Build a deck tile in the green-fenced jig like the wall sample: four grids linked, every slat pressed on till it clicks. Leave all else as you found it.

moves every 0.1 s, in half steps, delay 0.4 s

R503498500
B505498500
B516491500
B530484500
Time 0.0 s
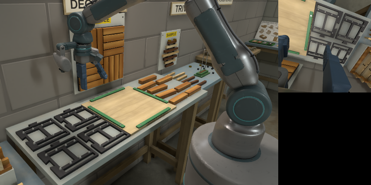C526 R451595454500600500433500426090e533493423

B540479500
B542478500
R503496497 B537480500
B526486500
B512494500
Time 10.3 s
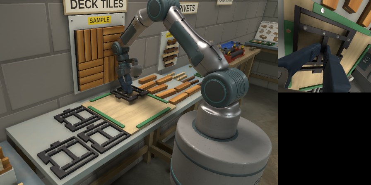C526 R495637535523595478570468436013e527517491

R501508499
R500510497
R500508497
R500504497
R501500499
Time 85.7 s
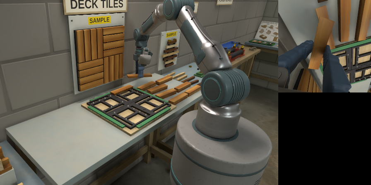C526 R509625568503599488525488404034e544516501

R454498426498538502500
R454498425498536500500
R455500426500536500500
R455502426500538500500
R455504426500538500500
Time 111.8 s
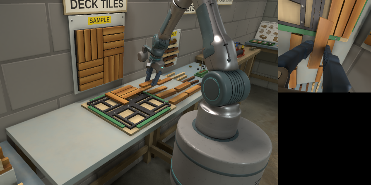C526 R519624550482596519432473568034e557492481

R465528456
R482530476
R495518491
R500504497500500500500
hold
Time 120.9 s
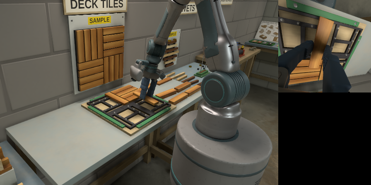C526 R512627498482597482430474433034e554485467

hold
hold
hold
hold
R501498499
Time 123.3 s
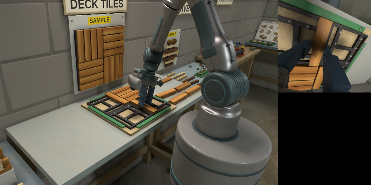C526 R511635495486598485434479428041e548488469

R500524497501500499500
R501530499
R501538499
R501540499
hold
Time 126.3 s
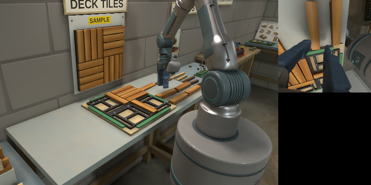C526 R546626535509598480543478413041e561495486

R508514506
hold
hold
hold
hold
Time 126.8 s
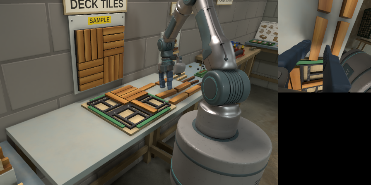C526 R553632543516597480564474427041e561501493

hold
R501508498
R503518497501498498500
R503522497
R500522497
R500518497
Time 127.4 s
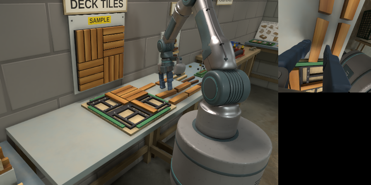C526 R553633544516597480564474428041e561501494

R500512497502500501495
R500508497
hold
hold
R500498497500500500493
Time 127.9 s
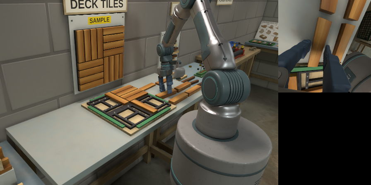C526 R553639544517597481565474428041e559504497

hold
hold
hold
R501494498500500500493
R500476497500500500504
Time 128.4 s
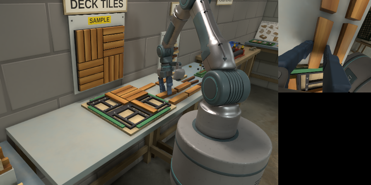C526 R553640544517597481565475428035e559505497

R497458492
R485446468
R472444444500498500500
R460452423
R456466414500496500500
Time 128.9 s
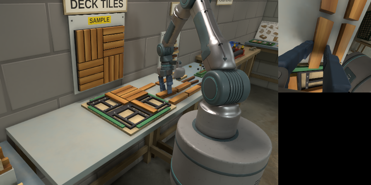C526 R553637544517597481565475428034e560504496

R453476411
R451482408497498500500
R452486407497496500500
R452490407
R450492407499498501500
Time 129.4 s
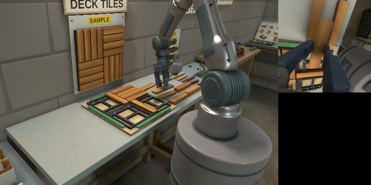C526 R544626526518597483566475429034e558493482

R449496405499496501500
R451500406
R451502407499498501500
R451506407499496501500
R452510407
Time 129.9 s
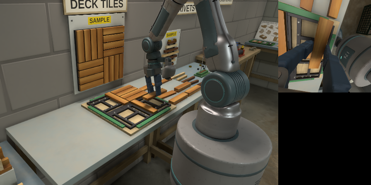C526 R531623501519597483568475431034e553486467

R454518413497498503500
R460524424497498503500
R473528449497498500500
R485528470
R493520487
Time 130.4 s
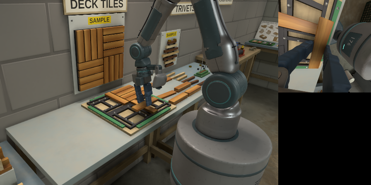C526 R517625477519597484571475434034e546484455

hold
hold
hold
hold
R501508499
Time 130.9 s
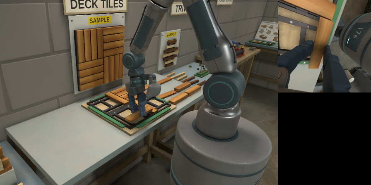C526 R511632467519597483572474435034e538486453

R503518497
R503520497
R501516499
R503510500
R503506500500500500510
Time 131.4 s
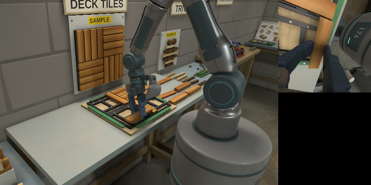C526 R512633467519597483571474435034e537487454

R501502499500500500507
hold
hold
R501496501501500501500
R503486500504500507500
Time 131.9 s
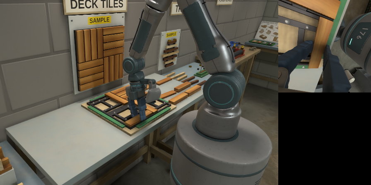C526 R512637467519597483571474435042e534489456

R500476500510500513500
R487480512516500517500
R474492525518500519500
R477504519514500515500
R493510507508500509500
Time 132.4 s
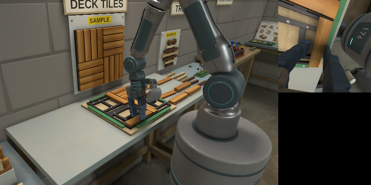C526 R512636467516598485572478434041e535488455

R501518499
R501522499
R501528499
R501536499
R501538499
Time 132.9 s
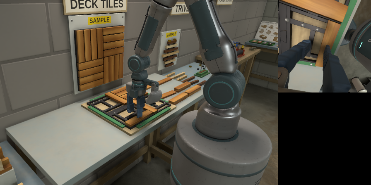C526 R507636470504600497574495433041e539485451

hold
hold
R507498505
R515462514
R541444536499500499500
R568448557496500496500
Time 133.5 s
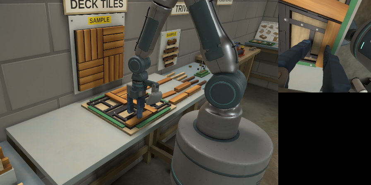C526 R507636470504600497574495433041e538486452

R580466571495500494500
R580478576495500494500
R580486576496500493500
R583490576496500493500
R583492576496500493500
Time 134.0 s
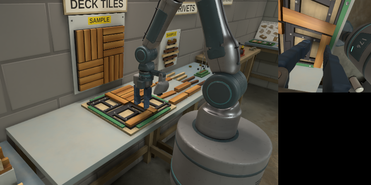C526 R517627480506600494574492433041e549482452

R580494576498500491500
R580498575498500491500
R581502575496500493500
R581506575496500493500
R580510573497500491500
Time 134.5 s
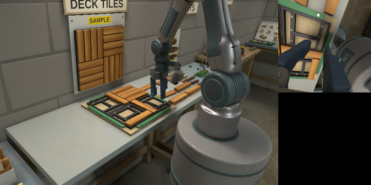C526 R539624500510599489573485434041e558482461

R576516569497500491500
R568520563497498494500
R550524547499498496500
R532526528
R514516512502500496500
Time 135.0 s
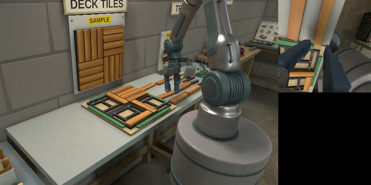C526 R560627521516597484572478434041e565487475

R506502503
hold
hold
R501508499
R501518499
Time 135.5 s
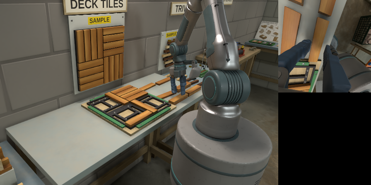C526 R570633530519597482572474435041e568494487

R501524499
R500522497
R502518496
R500512497501500501495
R500506497
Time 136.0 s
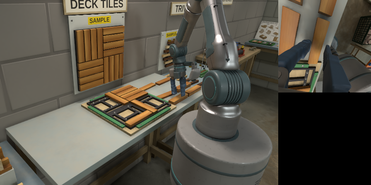C526 R570636530519597483572474435041e568495488

R500502497
R500500497
hold
R500498497501500499493
hold
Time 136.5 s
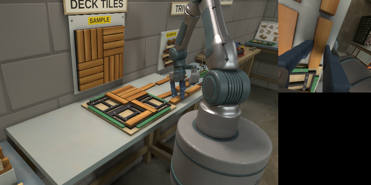C526 R570640530518597483572475435036e568497491

hold
hold
R500494497500500500493
R500478497500500500504
R496458493
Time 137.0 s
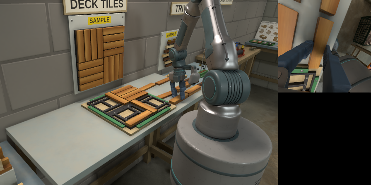C526 R570640530519597483571475435034e568497491

R478446477
R456444459
R436452444499500499500
R428464436
R426476433497500500500
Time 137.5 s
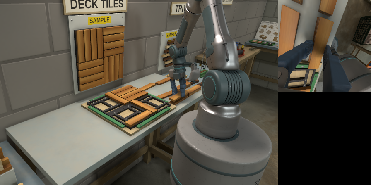C526 R569634529519597483571475435034e568495488

R424482431497500500500
R423486430
R421490428497500500500
R422494428
R422496431497502500500
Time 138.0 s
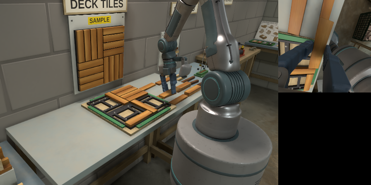C526 R551625514520596483571474435034e561487474

R422500431
R423504430497500500500
R423508430497500500500
R423512430
R428518436
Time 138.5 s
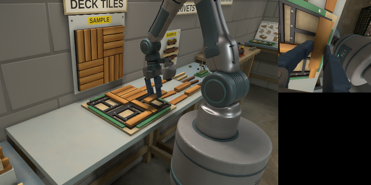C526 R530623495522596482571472435034e552485464

R436522445
R457528461497502500500
R475530477
R489520491
hold
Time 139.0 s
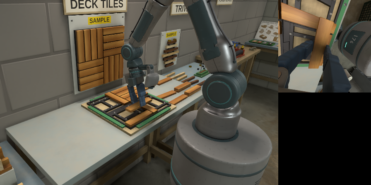C526 R510626478523596481571471436034e540487457

hold
hold
hold
hold
R501508499499498501500
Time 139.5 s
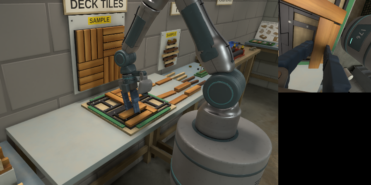C526 R504631473523595480570470435034e533491457

R501518499
R503520500
R503516500
R501510499
R500506500499500501510
R500504500499500501507
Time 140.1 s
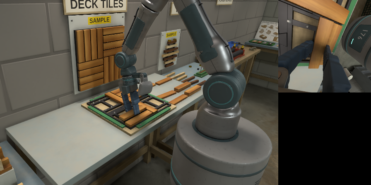C526 R504634473522595480571470436034e531492459

hold
hold
R501500499501500501500
R503490497508500509500
R500482500514500515500
